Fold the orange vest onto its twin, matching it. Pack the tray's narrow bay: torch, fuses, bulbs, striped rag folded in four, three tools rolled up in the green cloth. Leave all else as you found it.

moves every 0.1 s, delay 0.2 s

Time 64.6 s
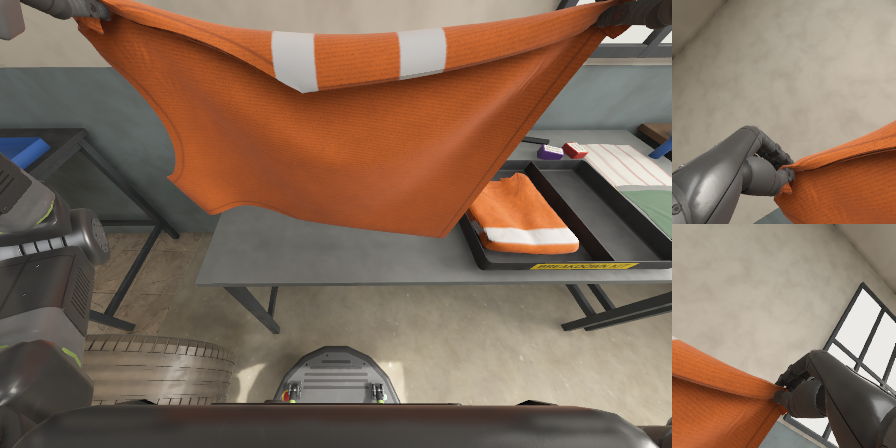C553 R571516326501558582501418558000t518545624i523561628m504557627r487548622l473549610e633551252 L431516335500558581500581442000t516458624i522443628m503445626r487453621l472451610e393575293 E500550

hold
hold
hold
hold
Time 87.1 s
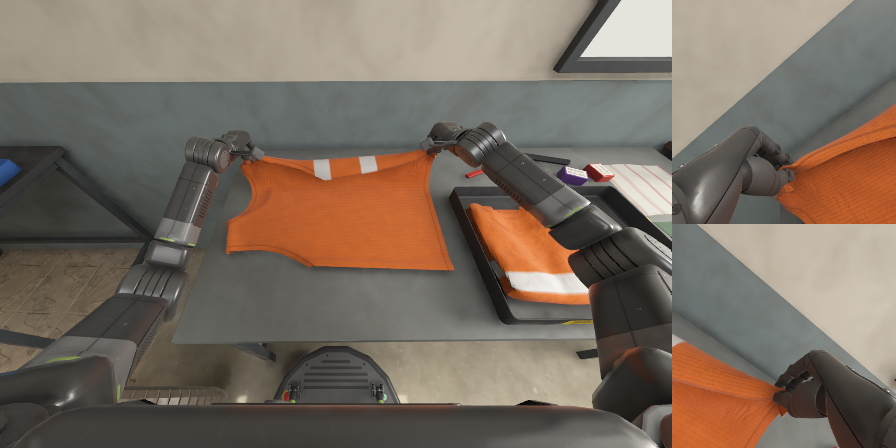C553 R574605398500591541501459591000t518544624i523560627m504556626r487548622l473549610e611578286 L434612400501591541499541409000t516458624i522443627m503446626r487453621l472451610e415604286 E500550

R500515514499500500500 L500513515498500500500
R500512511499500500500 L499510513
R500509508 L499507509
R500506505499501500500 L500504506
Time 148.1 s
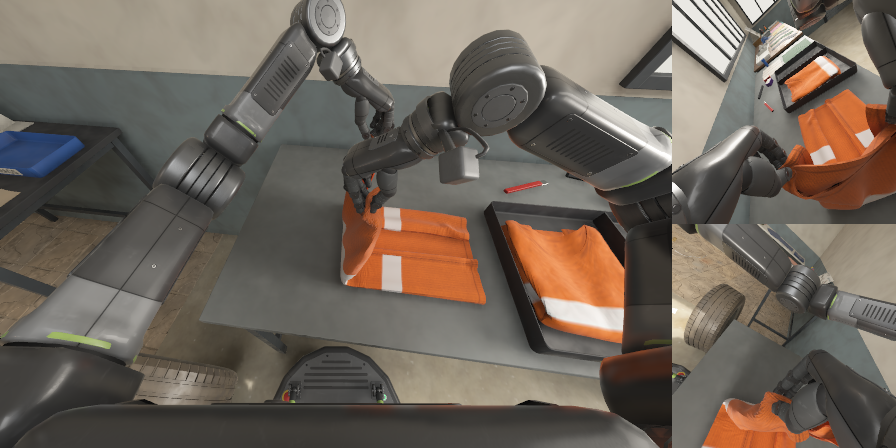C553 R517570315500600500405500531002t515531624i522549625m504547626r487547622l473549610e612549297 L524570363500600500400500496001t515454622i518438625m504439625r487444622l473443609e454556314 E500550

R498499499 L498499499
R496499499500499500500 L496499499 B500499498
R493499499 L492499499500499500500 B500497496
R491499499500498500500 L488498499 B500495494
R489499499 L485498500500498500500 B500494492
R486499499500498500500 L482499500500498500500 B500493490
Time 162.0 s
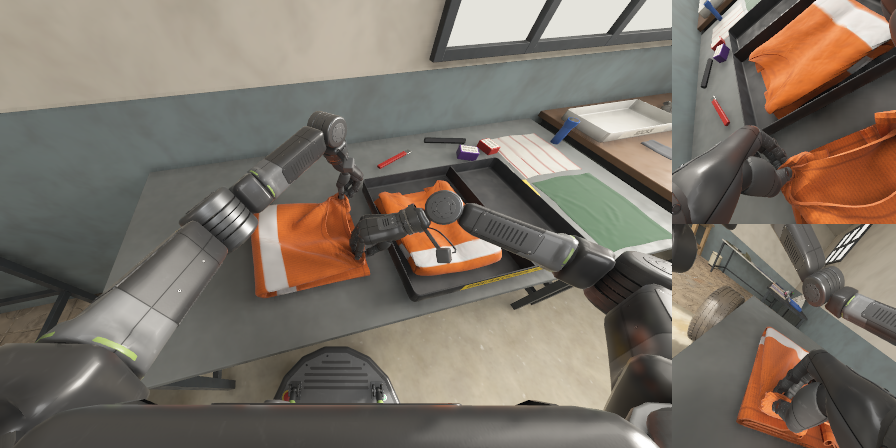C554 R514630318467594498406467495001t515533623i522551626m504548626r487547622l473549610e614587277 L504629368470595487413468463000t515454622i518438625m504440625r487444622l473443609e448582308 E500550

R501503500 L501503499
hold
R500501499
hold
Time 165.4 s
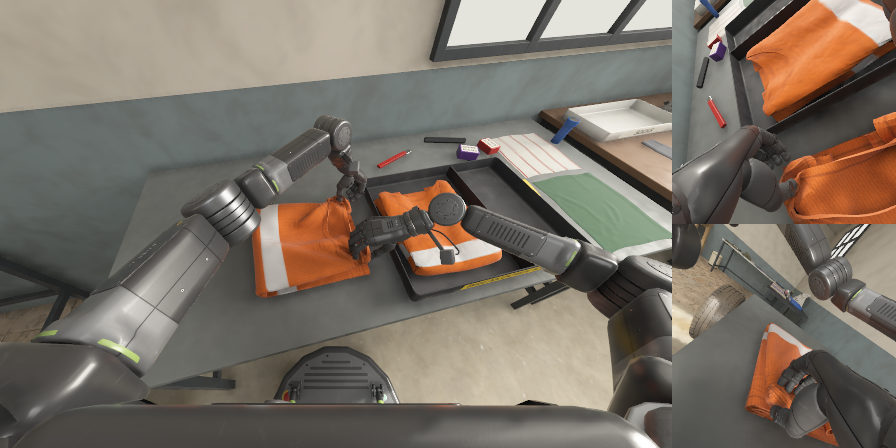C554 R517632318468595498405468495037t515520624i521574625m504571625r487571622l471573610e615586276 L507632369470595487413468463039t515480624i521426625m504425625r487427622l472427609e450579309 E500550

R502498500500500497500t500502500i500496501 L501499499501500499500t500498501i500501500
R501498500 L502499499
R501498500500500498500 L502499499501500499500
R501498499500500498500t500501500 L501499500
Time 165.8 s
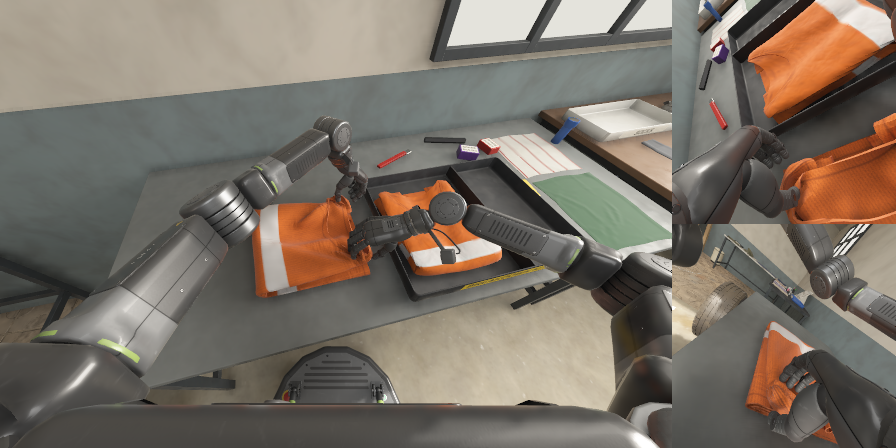C554 R518632319471596498404471495042t515518624i521575625m504575625r488575622l472576609e615585276 L507632369472595488412469463041t515481624i521425625m504425625r487425622l473423609e450579309 E500550

R502498499500500498500 L501499500500500498500
R502498500501500498500 L501499499500500498500
R502499500501500498500 L501499499
R501499499500500498500 L501499499501500499500
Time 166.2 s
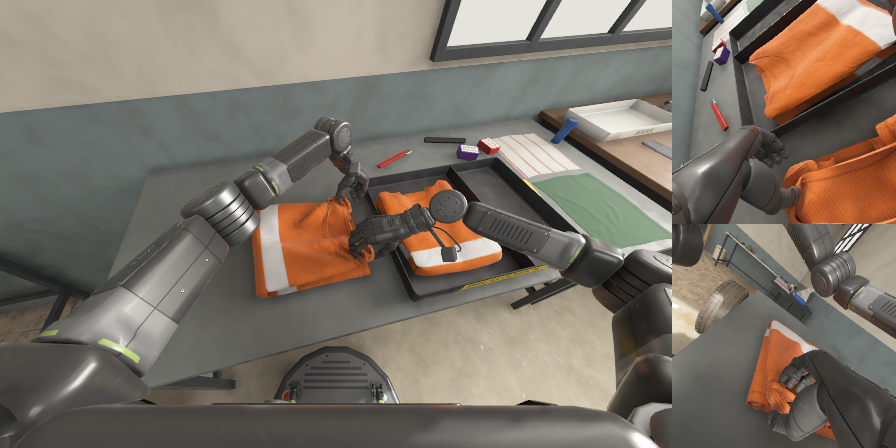C554 R519631319473596498404473495041t515519624i521574625m504575625r488575622l472576609e615584276 L508632369473596488412470463041t515481625i521426625m504425625r487425622l473423609e450579309 E500550

R500499499
R499499499500500499500
R499499499
hold
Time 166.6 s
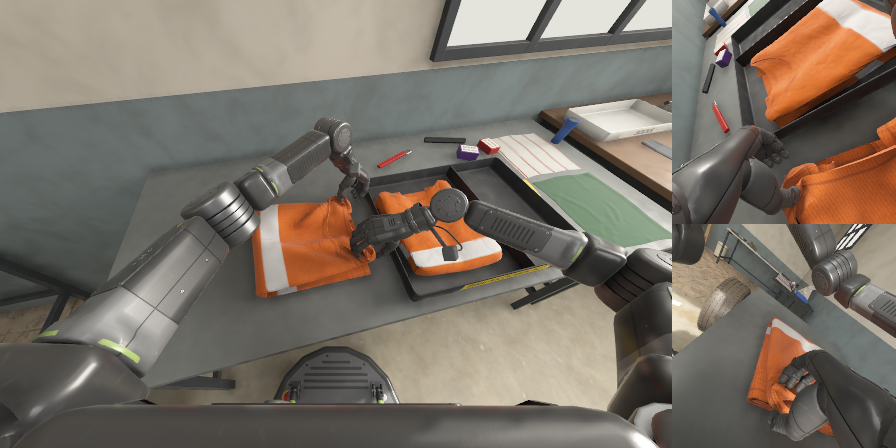C554 R520631319475597499403475495040t515519624i521574625m504575625r488575622l472576609e615584277 L509632369474596489412472463041t515481625i521426625m504425625r487425622l473423609e450580308 E500550

hold
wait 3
R501495500500500498500t500497500i500503500m500503500r500503500l500504500 L501495500501500498500t500502500i500498500m500498500r500498500l500497500
R502491500500500497500t500491500i500509500m500509500r500509500l500509500 L502491500502499497500t500508500i500492500m500492500r500492500l500492500
R504486501500501495500t500486500i500514500m500513500r500514500l500513500 L504486500502499495500t500513500i500487500m500487500r500487500l500487500
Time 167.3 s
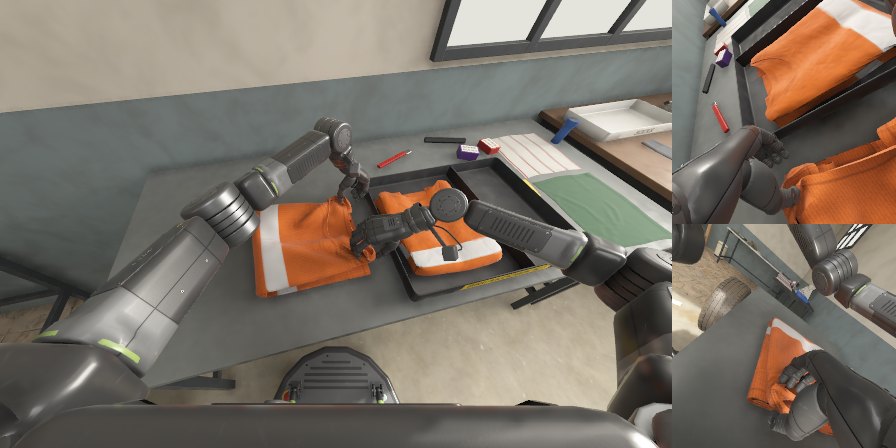C554 R520631319477597499403476495042t515519624i521575625m504576625r488576622l472578609e615583277 L509632369475596489411473463042t515481625i521425625m504425625r487425622l473422609e449580308 E500550

R505483501500502494500m500511500 L504482500503498494500t500512500i500488500m500489500r500488500l500490499
R504478500501505493500m500506500 L503477500503495494500
R501475498500509494500l500501500 L500474500503491494500l500499500
R498476497500513495500 L496475500502487496500m500499500
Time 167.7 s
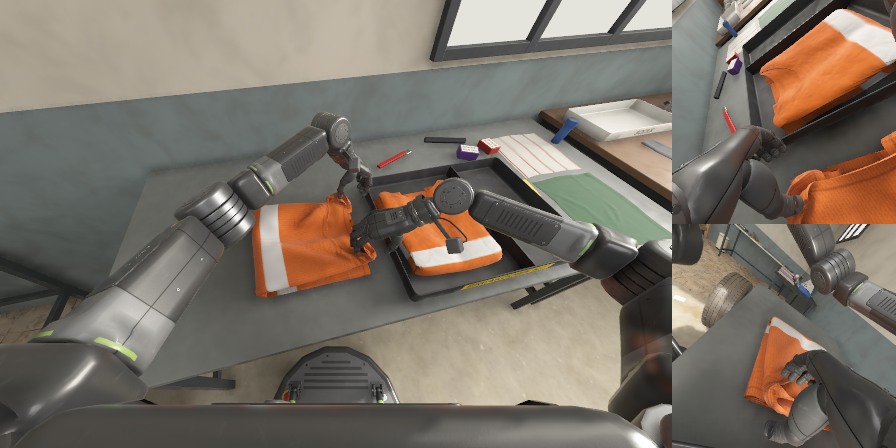C554 R522626320483599499402483497067t515506624i521588625m504588625r488589622l472591609e616580278 L511626369481598492411480460067t515494625i521412625m504412625r487411622l473411609e447580309 E500550

R495481496500516497500 L492480500501485497500l499497499
R494486495500518498500e505488498 L490485501501484499500
R493489494500518499500 L490488501501484499500
R493490494500518499500 L490490500500484500500
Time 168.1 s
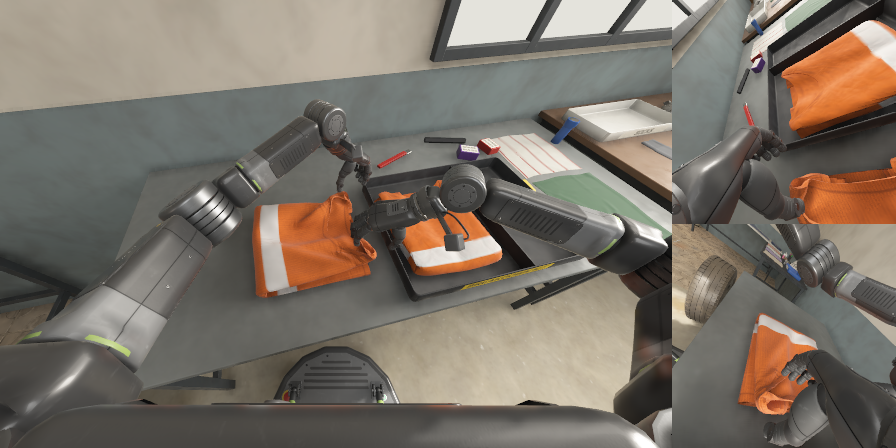C554 R522618319489599502402489515069t515505624i521589625m504589625r488590622l472590609e618575278 L510618370488599492418485444070t515496625i521411625m504411625r487410622l472409609e441579309 E500550

R493492494500518500500 L489492500500485500500
R494494495500519500500 L489494500500486500500
R494496495499519500500 L490495500500486499500
R493497495500518500500 L491497500500487500500
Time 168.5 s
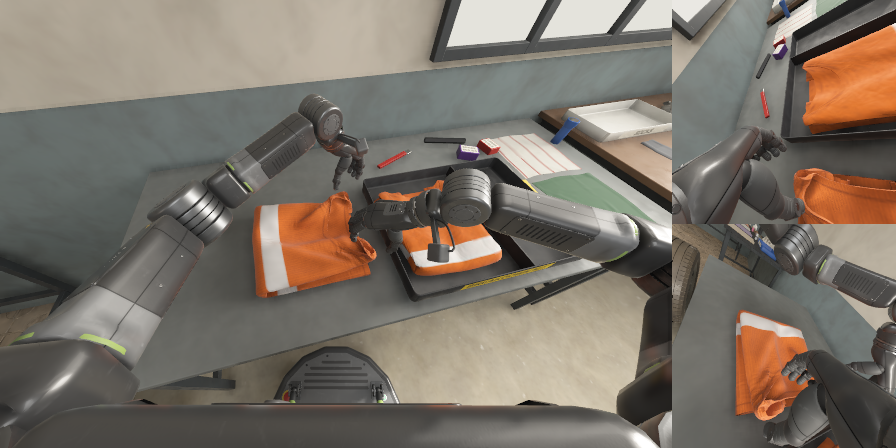C554 R520615317491599505409490539069t515505624i521589625m504589625r488590622l472590609e619572278 L506615371490599490432486428070t515496625i521411625m504411625r487410622l472409608e437579309 E500550

R493498495500518500500 L491498501500488500500
R494499495500518500500 L492499500500489500500
R494499494500518500500 L492499500500488500500
R494499495501518500500 L492499500500489500500e495498500
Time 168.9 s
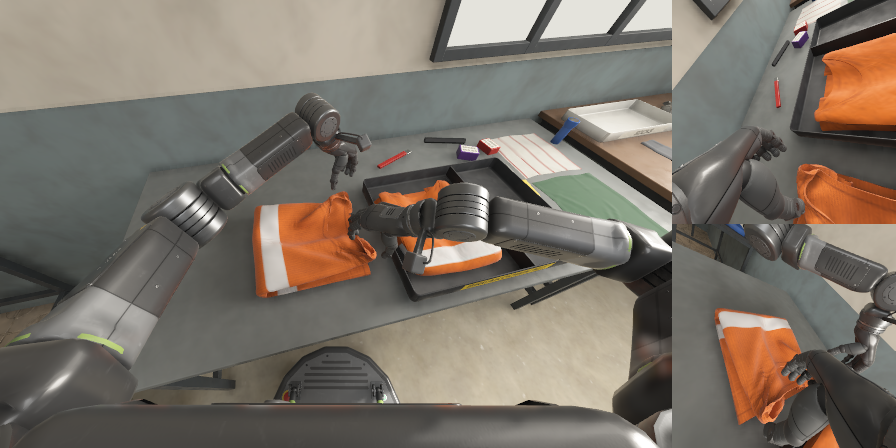C554 R518614316492599506422490561069t515505624i521589625m504589625r488590622l472590609e617574279 L503614371493599488446486417070t515496625i521411625m504411625r487410622l472409608e434580308 E500550

R494499495501518501500 L492499500501489500500
R495499495501518501500 L492499500500490500500
R495499495501518501500e484509513 L493499500500491500500
R495499495501516500500 L493499500500492500500
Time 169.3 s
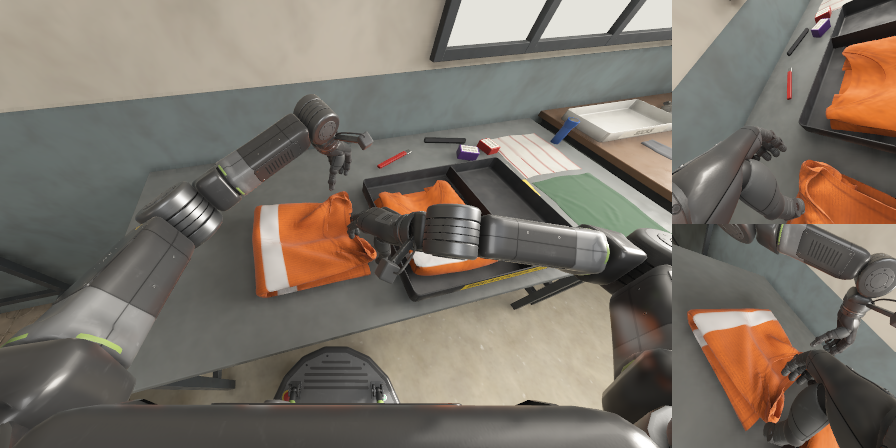C554 R516614314493599509439488579069t515505624i521589625m504589625r488590622l472590609e613579282 L500614371495599488460486409070t515496625i521411625m504411625r487410622l472409608e432580308 E500550

R495499496501513500500 L494499500500494500500
R496499497501510500500 L495498500500495500500
R498499497501507500500 L497498500500497500500
R499499498501504500500
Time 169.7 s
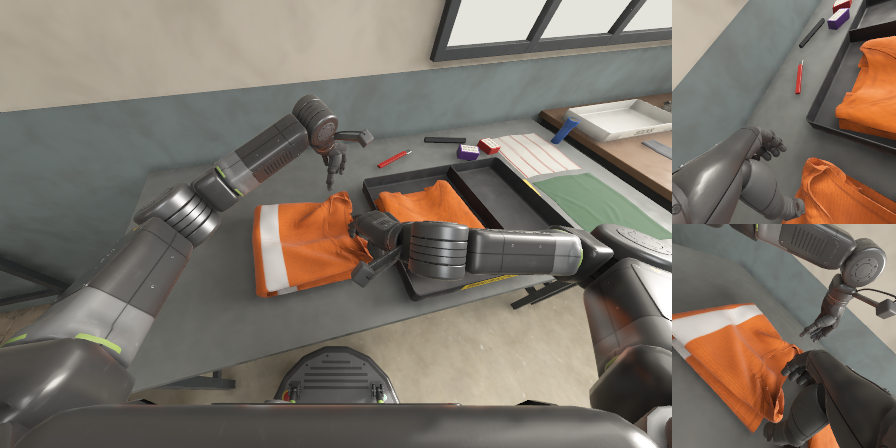C554 R514614313494599512458487590069t515505624i521589625m504589625r488590622l472590609e606583288 L498614372496599487470486406070t515496625i521411625m504411625r487410622l472409608e432580308 E500550

hold
hold
R499502499501500500500 L499502498499500500500
R499505499502501501500 L499505498498501501500
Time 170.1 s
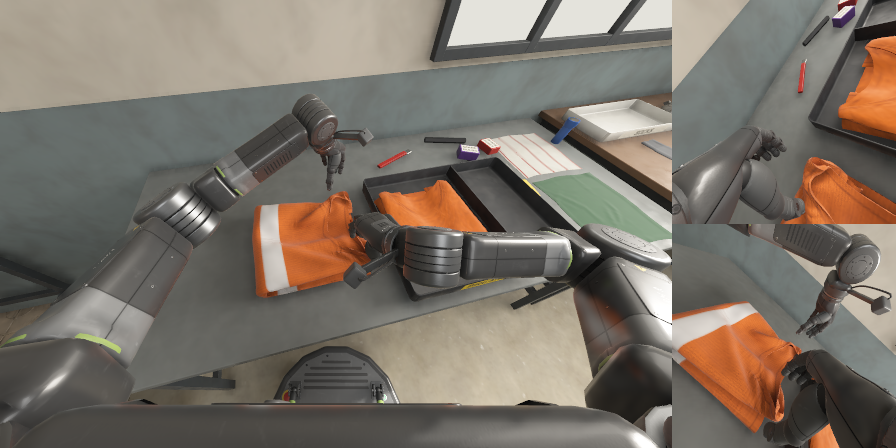C554 R514614312495599513462486591069t515505624i521589625m504589625r488590622l472590609e604584288 L498614372496599487471486405070t515496625i521411625m504411625r487410622l472409608e432580308 E500550

R498509499502502501500 L499510498497502501500
R498513500503502501500 L499512498497503501500
R498516500505503502500 L499517498496503501500
R498519499506504502500 L499519498494504502500
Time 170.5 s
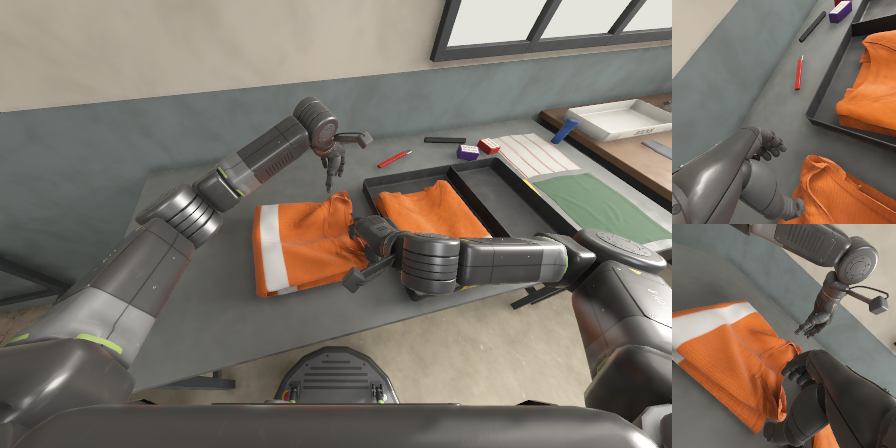C554 R514616313494599515463483592069t515505624i521589625m504589625r488590622l472590609e604586287 L498617371495599484470483406070t515496625i521411625m504411625r487410622l472409608e432580308 E500550

R498518499506504502500 L499518497494504502500
R497516499505503501500 L499514497496503502500
R498512499504502501500 L499511498497502501500
R498508499 L499508499498502501500
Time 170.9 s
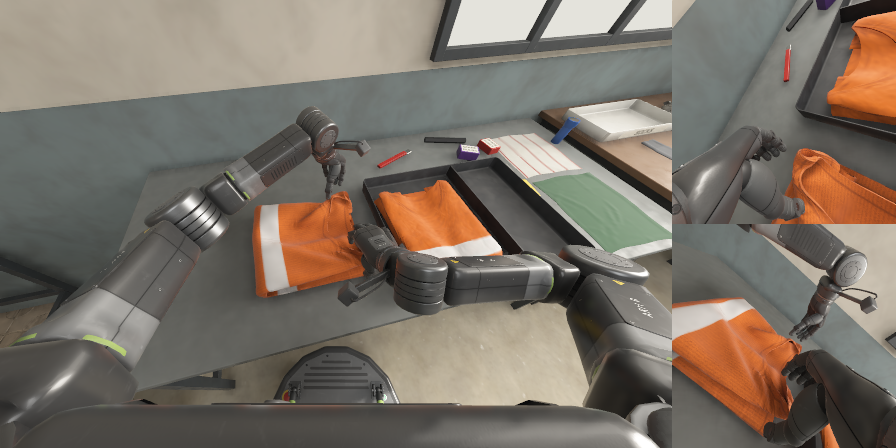C554 R513624313492597523468476592069t515505624i521589625m504589625r488590622l472590609e604592284 L497624371491597477465475409070t515496625i521411625m504411625r487410622l472409608e435582308 E500550

R499504499501501501500
hold
L499499499
hold
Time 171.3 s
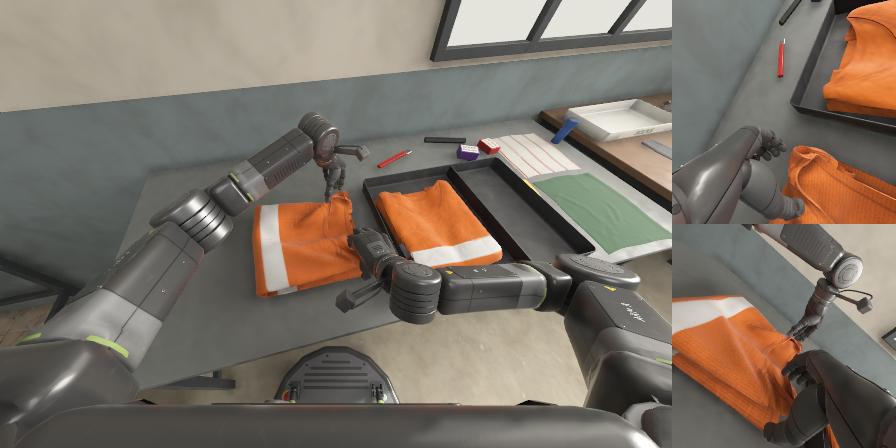C554 R513627313491596526470473591070t515505624i521589625m504589625r488590622l472590609e603596282 L497627370490596475464473411070t515496625i521411625m504411625r487410622l472409608e436583307 E500550

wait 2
R499501500 L499501499
R498504500e498499501 L498504499
R496508499 L496508498
R496510499 L495510498
R495511499 L496511498
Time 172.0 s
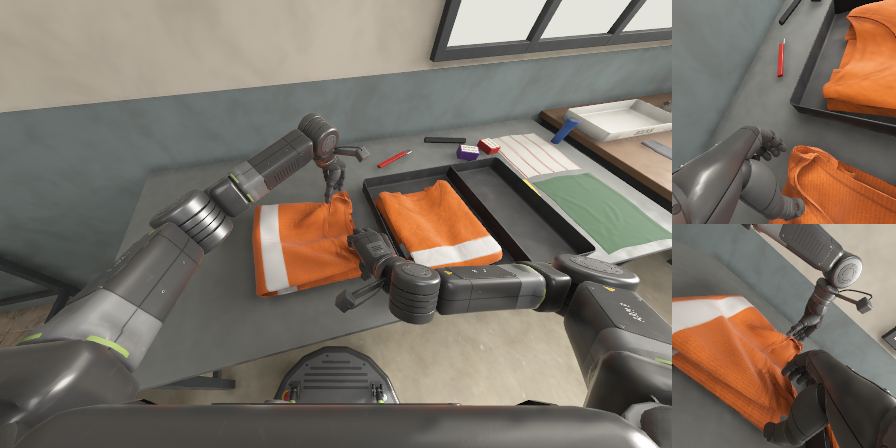C554 R512628313491596526470473592069t515505624i521589625m504589625r488590622l472590609e603596282 L497628370490596475464473411070t515496625i521411625m504411625r487410622l472409608e436583307 E500550

R495511499501500500500 L496511499
R496508500 L497509499
R498506499 L497506499499500500500
R499503499 L498503499
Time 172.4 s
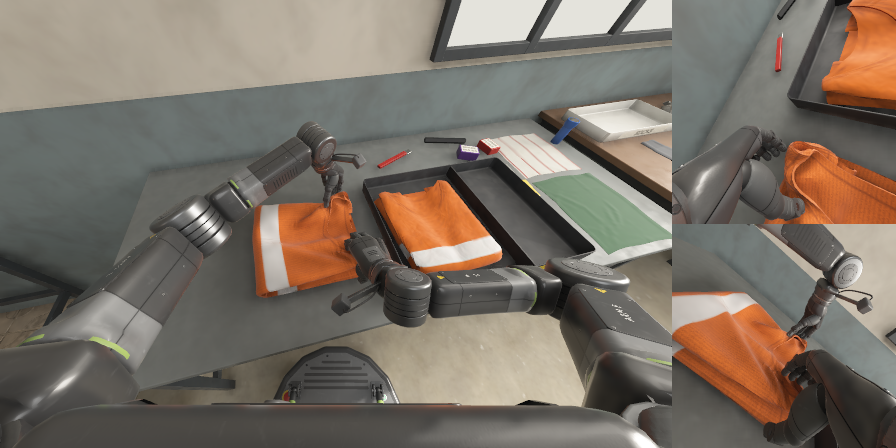C554 R511632313491596526470472591070t515505624i521589625m504589625r488590622l472590609e602598281 L496632370490596475464473411070t515496625i521411625m504411625r487410622l472409608e435586306 E500550

hold
Lt500500499
hold
hold
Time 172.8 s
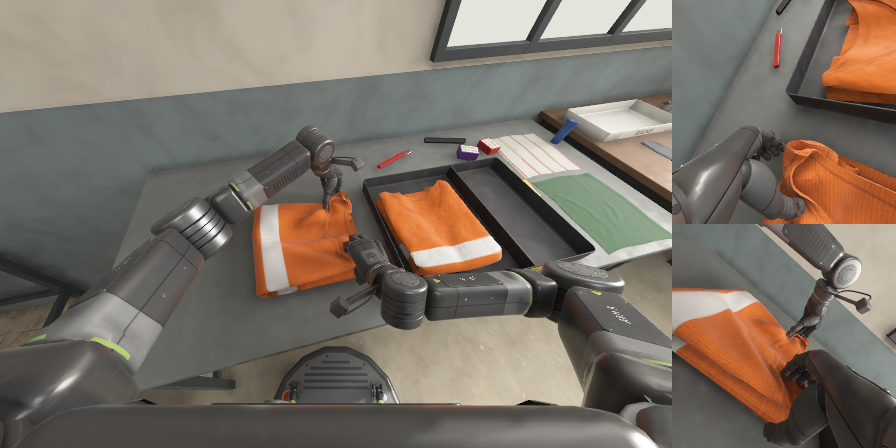C554 R510634313491596527470472591070t515505624i521589625m504589625r488590622l472590609e601599281 L495635370490596474464472411070t515496624i521411625m504411625r487410622l472409608e435587306 E500550

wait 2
R499500499
R499501500 L499501498
R499502500 L499502498
R499503500 L499503498t500500501
R499503500 L499502498
R499503500 L499502498
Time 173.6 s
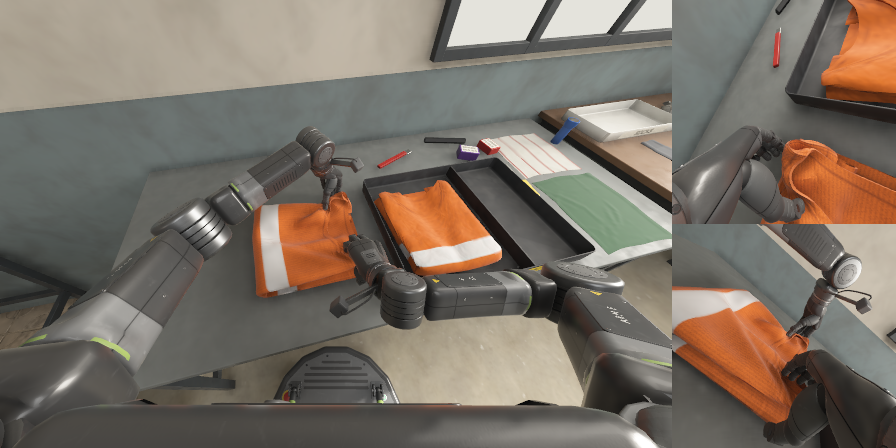C554 R510635314491596527470472591070t515505624i521589625m504589625r488590622l472590609e601600280 L495635370490596474464472411070t515496624i521411625m504411625r487410622l472409608e435587306 E500550

R499503500
R499503500 L499501499
R499503500 L499501499
R499503500 L499502498
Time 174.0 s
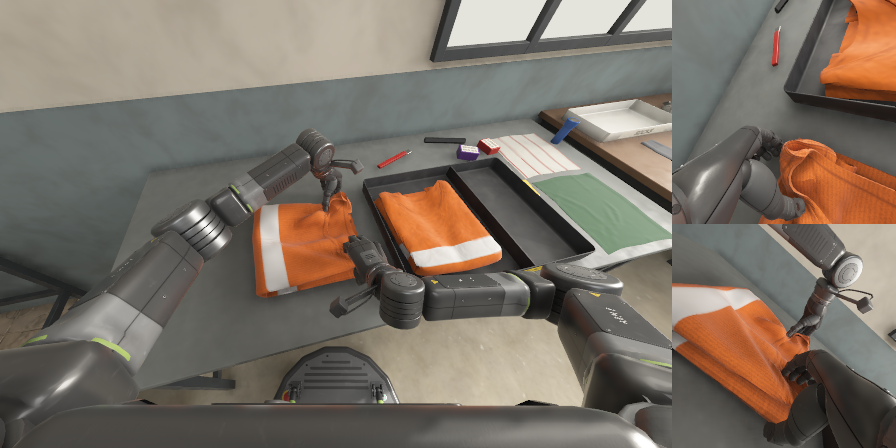C554 R510637314491596527470472591070t515505624i521589625m504589625r488590622l472590609e601600280 L495636369490596474464472411070t515496625i521411625m504411625r487410622l472409608e435588306 E500550

R499503500
R499502500i500501500 L499501499
R499501500 L499501499
R499502500 L499502499t499500499
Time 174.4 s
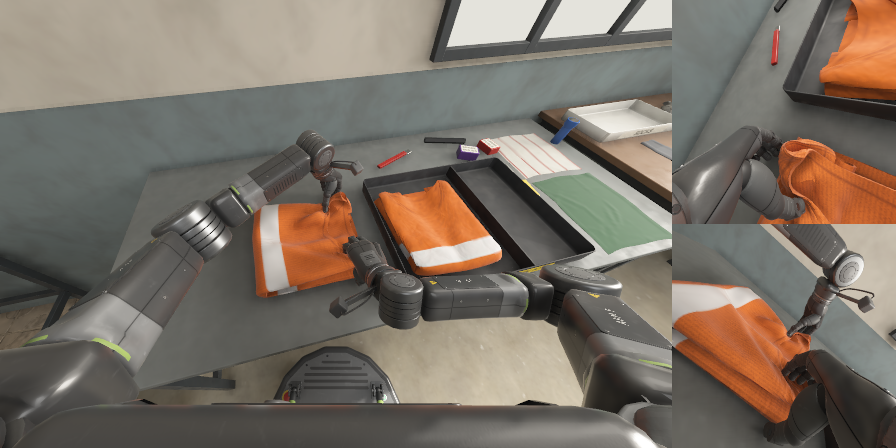C554 R510638315491596527470472591070t515505624i521589625m504589625r488590622l472590609e601601280 L495637369489596474464472411070t515496625i521411625m504411625r487410622l472409608e434588305 E500550

hold
L499502499
Ri501501500
Rt501500501
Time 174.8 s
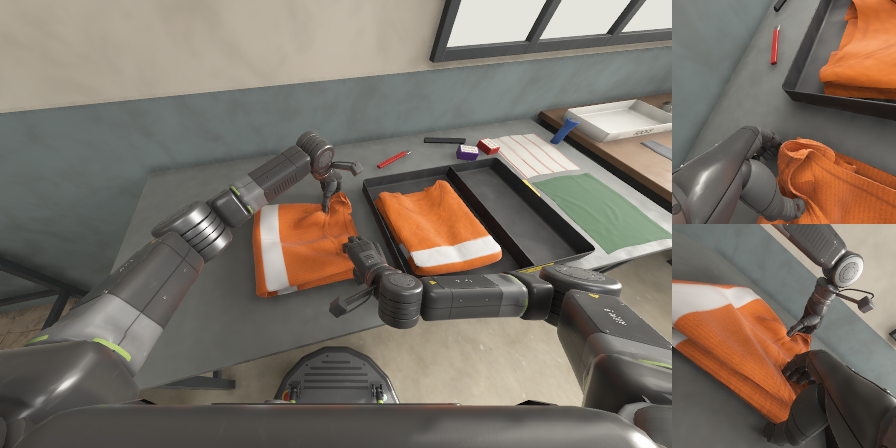C553 R514633320491596527470472591070t515504624i521589625m504589625r488590622l472590609e605595286 L498632375490596474464472411070t515496624i521411625m504411625r487410622l472409608e438583311 E500550

hold
Rm500500501 Lt500499501
hold
Rt500501500i500497500m500497500r500497500l500498500 Lt500495501i500503500m500503500r500502500l500505501
R499502500502500500500t500503500i500494500m500495500r500495500l500496500 L499500499499500500500t500495500i500505500m500505500r500505500l500507501
R499502500503500501500m500495500r500495500l500497500 L499501499497500501500i500505500m500505500l500506500
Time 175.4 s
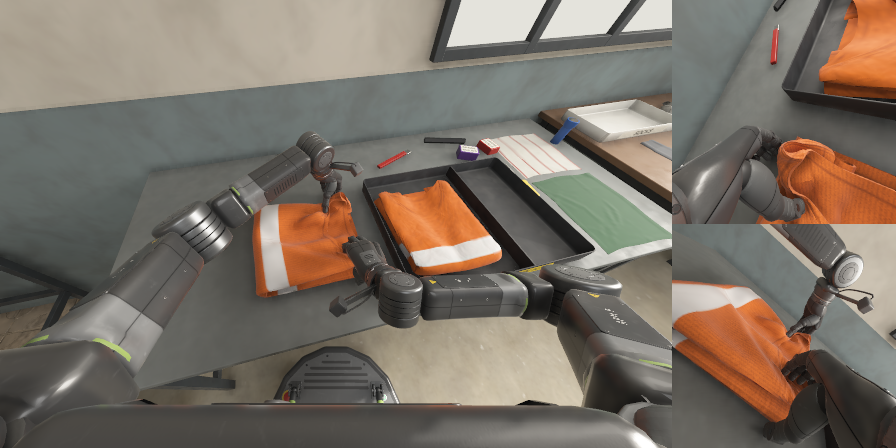C553 R514633320491596526470472591070t515505625i521589625m504589626r488590622l472590609e605595286 L498632375489596474464472411070t515496624i521411625m504411625r487410622l472409609e438583311 E500550

R500502499504500501500i500494500m500495500r500495500l500500499 L499501499496500502500t500496500i500505500m500505500r500505500l500504500
R500503499505500501500t501503500i500494500m500495500r500495500l499502498 L500500500496500502500t500495500i500505500m500505500r500505500l500504500
R500503499505500501500t501504500m500495500r500495500 L500500500496500502500t500495500i500505500m500505500r500505500l500505500
R500503499505500501500i500495500m500495500r500495500l499507498 L500500500496500501500t500495500i500505500m500505500r500505500l500504500
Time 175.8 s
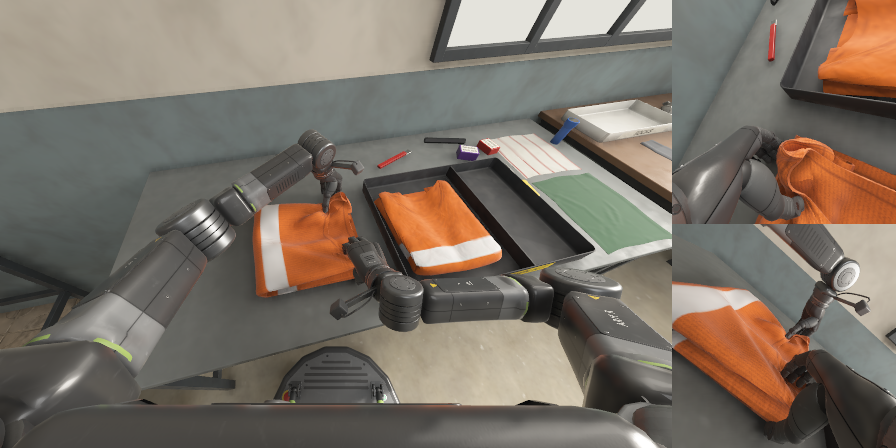C553 R514632321490595530470468590063t514506625i521584625m504584625r488584622l473583611e605596285 L498633375488594469465467412061t515493624i521417625m504418625r487416622l472417609e440582312 E500550

R500503499505500502500t500504500i500495500m500495500r500495500 L499501500496500501500t500494500i500505500m500505500r500505500l500504500
R500503500505500502500t500505500i500495500m500495500r500495500 L499501500496500501500i500505500m500505500r500505500l500505500
R500504500505501501500t500505500i500495500m500494500r500495500 L499501499496500502500t500494500i500505500m500505500r500505500l500505500
R500503500506501501500t500505500i500495500m500494500r500495500 L499501499496500502500t500494500i500505500m500505500r500506500l500505500
